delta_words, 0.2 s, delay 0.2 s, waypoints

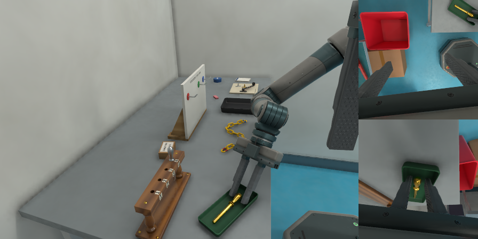R 132 509 478, -45 81 -39, 66 0 -75, 31. L 153 144 139, 0 100 0, 22 0 97, 128. Camera 530, -4 45 89, 100 9 0

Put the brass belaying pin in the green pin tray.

R right 2 up 18 away 1 tipaway 0 close 1 L right 0 tipaway 0
